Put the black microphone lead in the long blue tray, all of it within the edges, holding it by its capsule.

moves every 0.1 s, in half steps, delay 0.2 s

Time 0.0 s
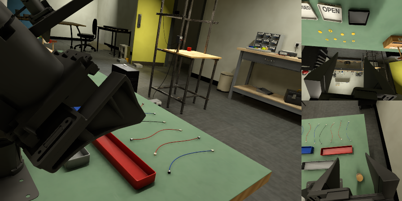C519 R500530322549574546568500427075 L400536485544583535442497581075

hold
R499502504497494499500
R499510522487472494500
R497526552467432484500
R490548591442376468500
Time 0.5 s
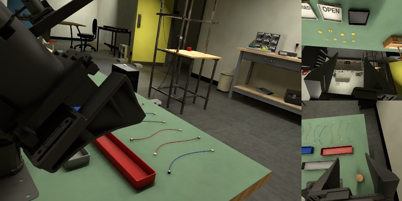C519 R500530322549574546569500427075 L400536485544583535442497581075

R477576625416316443500
R461602639400262417500
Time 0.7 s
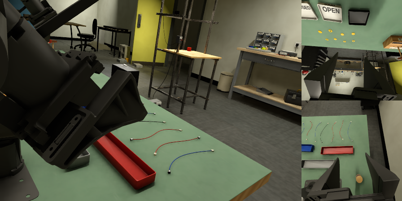C519 R500532326543575550580494441075 L400536485544583535442497581075

R450624639395218391500
R452634628400184368500
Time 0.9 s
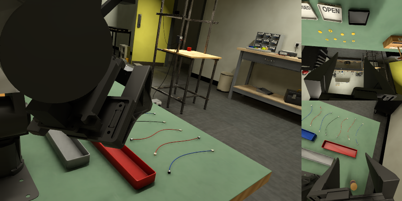C519 R497537340525581553596472497075 L400536485544583535442497581075

R466632614411170353500
R489620606430174351500
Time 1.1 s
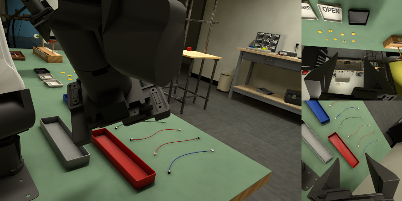C519 R493543349514585551577459548075 L400536485544583535442497581075

R508598605447198358500
R522572603463238373500
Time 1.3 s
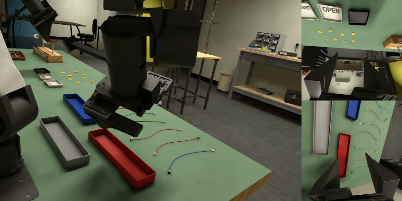C519 R489550359504590544510456589075 L400536485544583535442497581075

R528548590476294396500
R529530564485358423500
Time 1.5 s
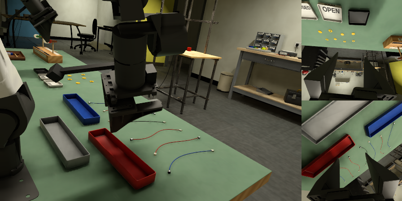C519 R487557368503593538431474568075 L400536485544583535442497581075

R528518537490414448500
hold
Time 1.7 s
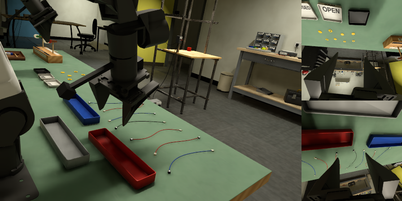C519 R488559372505593537412487545075 L400536485544583535442497581075

hold
R511502502
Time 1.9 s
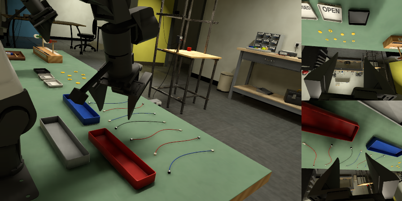C519 R490559374508593536404497529075 L400536485544583535442497581075

R507508502498494494460
R504522505496496499460
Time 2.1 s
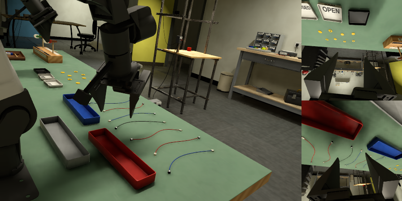C519 R490559375509593536404499527075 L400536485544583535442497581075

R501536510494498502460
R497552516492506507472
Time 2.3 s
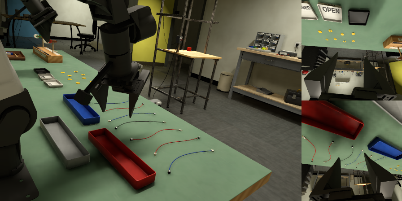C519 R490559375509593536404499527046 L400536485544583535442497581075

R494560519491510512500
R493560517493514511500
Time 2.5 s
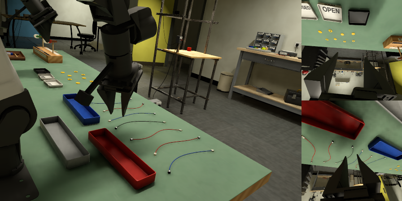C519 R491561375508593535404499526018 L400536485544583535442497581075

R497552516
R500542513
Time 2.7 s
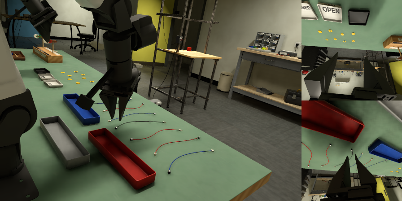C519 R490565376505595532404496528018 L400536485544583535442497581075

R501532510
hold
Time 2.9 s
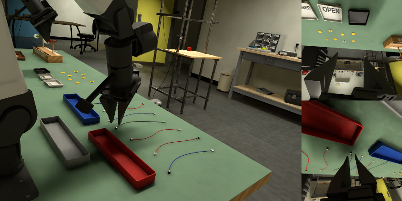C519 R490568377505595532405494531018 L400536485544583535442497581075

hold
hold
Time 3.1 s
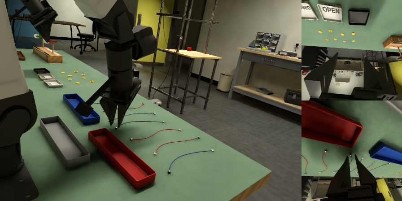C519 R490569378505595532405494532018 L400536485544583535442497581075

hold
R497518499496500499497
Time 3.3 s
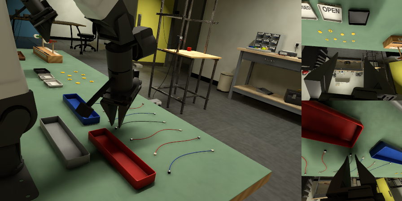C519 R490569378506594532405495532018 L400536485544583535442497581075

R497524497
R495526498496500499497
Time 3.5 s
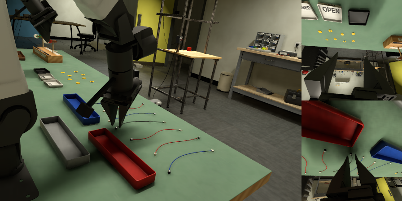C519 R491569378506594532405495532015 L400536485544583535442497581075

hold
R497518497497500499497
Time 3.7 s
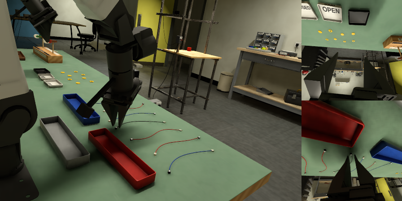C519 R490571378506595532405495532012 L400536485544583535442497581075

hold
R495514498498500501497
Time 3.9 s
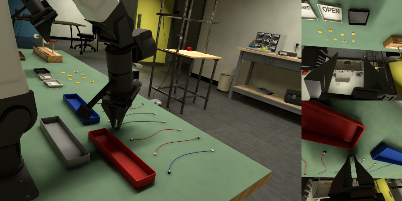C519 R491571378506595532405496532009 L400536485544583535442497581075

hold
hold
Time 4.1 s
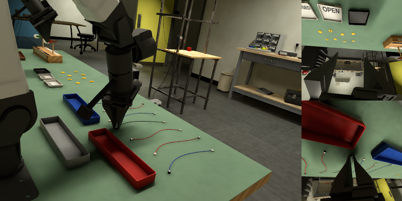C519 R491571378507595532405496532005 L400536485544583535442497581075

hold
R493500498
R496474499502498499500
R500436500504498499500
R508388504508496497500
R519348510
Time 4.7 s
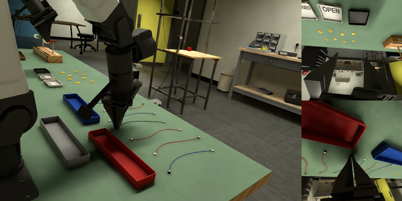C519 R491571378507595532405496532005 L400536485544583535442497581075

R526328518511494496500
R524338513
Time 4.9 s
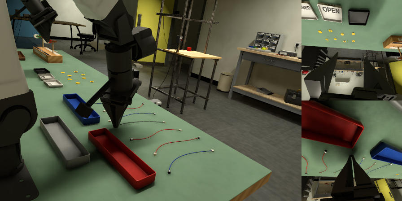C519 R491566378507595532405496532005 L400536485544583535442497581075

R513362502501494504500
R505384496496488508500
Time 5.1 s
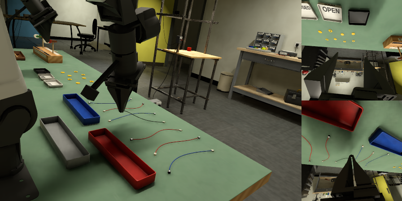C519 R495553382511592537405499531005 L400536485544583535442497581075

R505402496495482510500
R504416499493472511500
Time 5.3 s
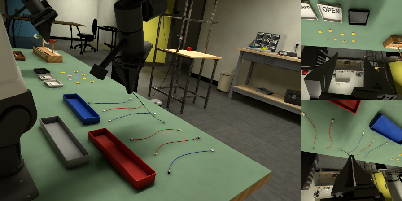C519 R498541383513591540405500530005 L400536485544583535442497581075

R497430503493460511500
R479442507495452510500
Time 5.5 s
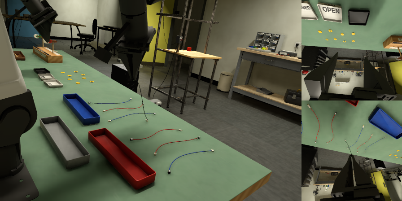C519 R499534384511591540404500527005 L400536485544583535442497581075

R457452516496444508500
R430462523496442508500
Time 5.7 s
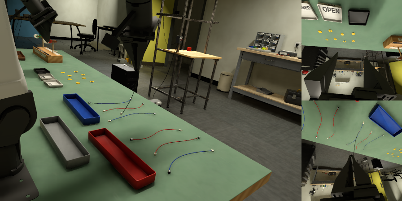C519 R500530385508591540402500522005 L400536485544583535442497581075

R402474535496438508500
R379484548496438508500
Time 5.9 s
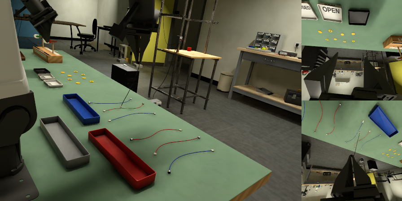C519 R499527385504591541401499512005 L400536485544583535442497581075

R366490554496440506500
R361492558498442505500
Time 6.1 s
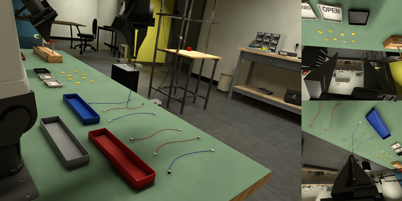C519 R493525388498592540400499498005 L400536485544583535442497581075

R361492558499444503500
R365492557501448502500
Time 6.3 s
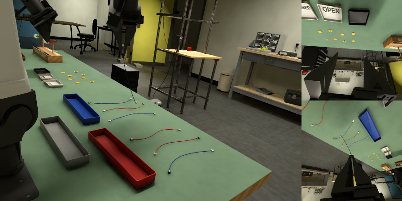C519 R482525393489592538402497480005 L400536485544583535442497581075

R373494556500452500500
R385494554500456500500
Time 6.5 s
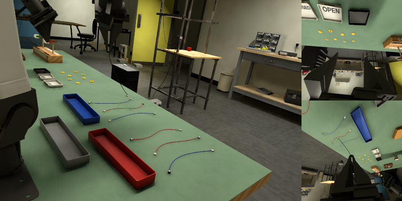C519 R473525397484592536406496466005 L400536485544583535442497581075

R403496550500462500500
R424498542499472498500
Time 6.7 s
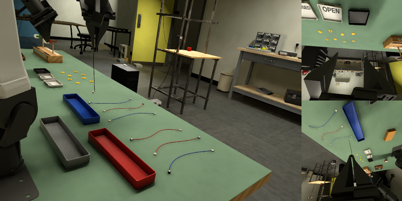C519 R464524400479592534411496455005 L400536485544583535442497581075

R446498534499480498500
R466498525
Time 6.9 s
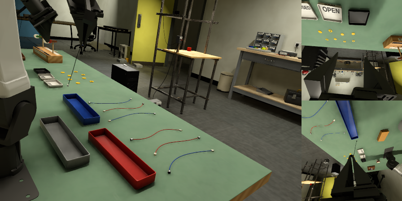C519 R458524402476592532414496449005 L400536485544583535442497581075

hold
hold
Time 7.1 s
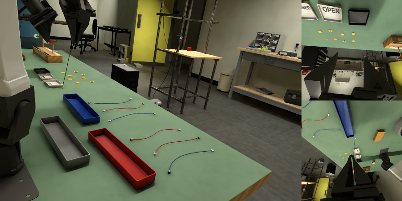C519 R454525404475592530417495444005 L400536485544583535442497581075

R498496511
hold
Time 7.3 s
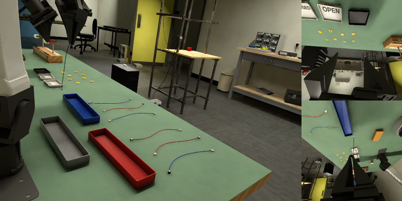C519 R453525405474592529418495443005 L400536485544583535442497581075

hold
hold
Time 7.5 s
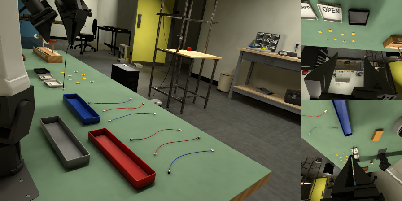C519 R453525405475592529418495443005 L400536485544583535442497581075

hold
hold
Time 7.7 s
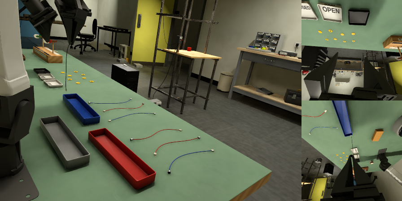C519 R453525405475592529418495443005 L400536485544583535442497581075

hold
hold
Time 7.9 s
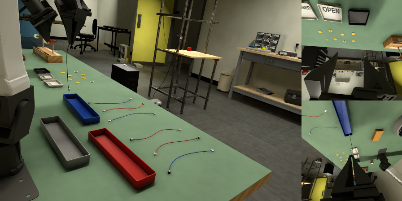C519 R453525405475592529418495443005 L400536485544583535442497581075

hold
hold
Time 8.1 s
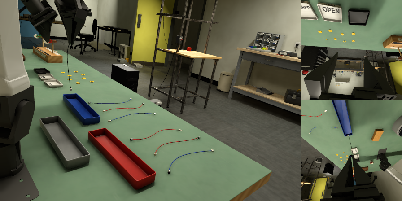C519 R453525405475592529418495443005 L400536485544583535442497581075

hold
hold
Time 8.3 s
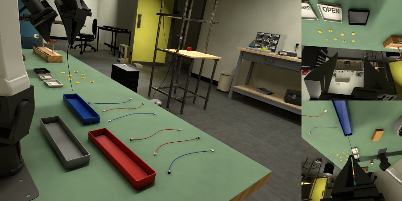C519 R453525405475592529418495443005 L400536485544583535442497581075

R505510507
R510522503
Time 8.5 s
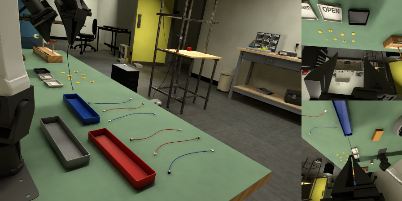C519 R453525405475592529418495443005 L400536485544583535442497581075

R513540500
R515558495501500497500
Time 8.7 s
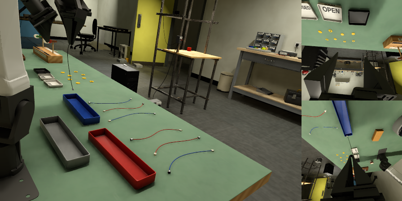C519 R453525405475592529418495443005 L400536485544583535442497581075

R518564485502498499500
R526560478
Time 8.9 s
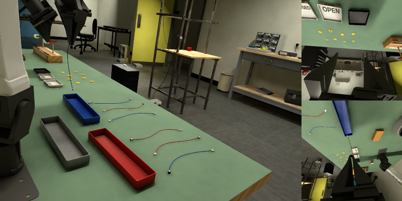C519 R453527405475592529418495444005 L400536485544583535442497581075

R539554467508498499500
R550554456
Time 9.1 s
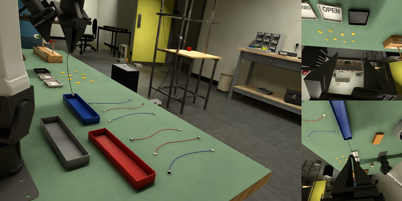C519 R454533403474593526418493444005 L400536485544583535442497581075

R558562447508498499500
R565572443506496498500
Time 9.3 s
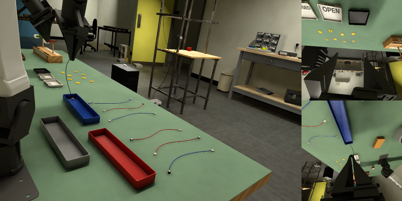C519 R456537400475593526417493444005 L400536485544583535442497581075

R563582445
R563590452506492498500
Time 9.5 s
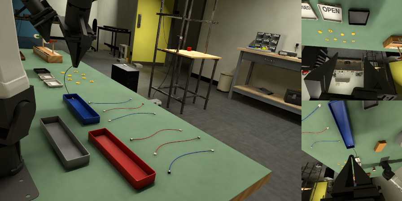C519 R460541396475593526416493446005 L400536485544583535442497581075

R556598461504492499500
R549606470504492499500
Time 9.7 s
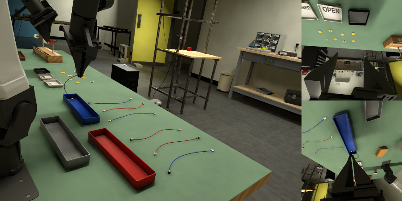C519 R465548390475594524416492447005 L400536485544583535442497581075

R541604479503492497500
R535600485502492495500
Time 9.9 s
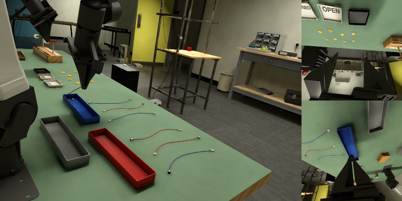C519 R469555386475594523416491447005 L400536485544583535442497581075

R527588492
R521568499
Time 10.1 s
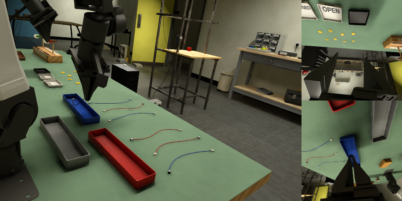C519 R470559384475594522416491446005 L400536485544583535442497581075

R517546507504496494500
hold
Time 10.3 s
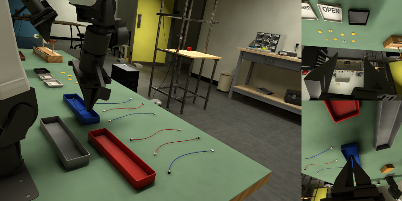C519 R471566382475595521417490445005 L400536485544583535442497581075

R512518509
hold
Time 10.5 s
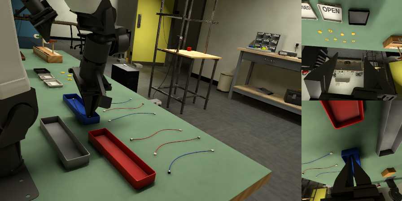C519 R472568383475595521417491444005 L400536485544583535442497581075

hold
hold
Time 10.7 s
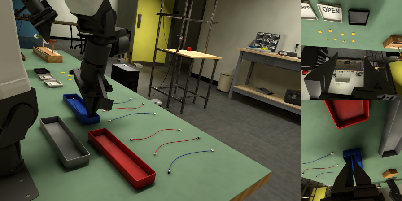C519 R473569384476594523418493444005 L400536485544583535442497581075

R495510487494496502500
R486510479491496503508
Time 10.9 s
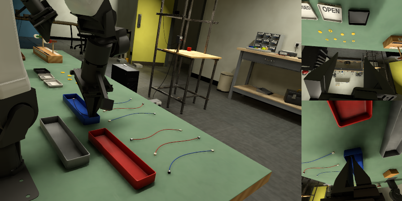C519 R473569384476594523418493444005 L400536485544583535442497581075

R484510478489494504500
hold
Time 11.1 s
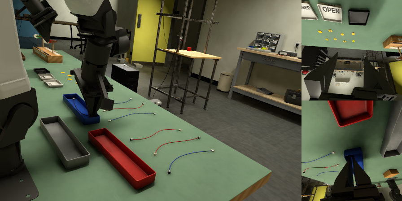C519 R473569384476594523418493444009 L400536485544583535442497581075

hold
R489506483492498503500
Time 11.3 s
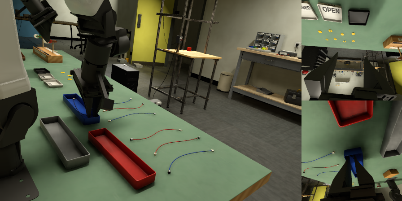C519 R472569384476594522418493443013 L400536485544583535442497581075

R496488495498500501500
R502466506503502497500
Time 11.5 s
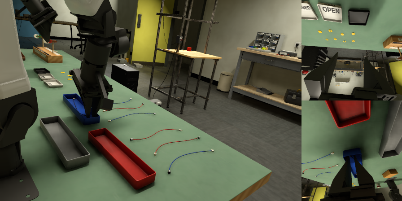C519 R472569383475595521418492443013 L400536485544583535442497581075

R502438506505504496500
R501408504
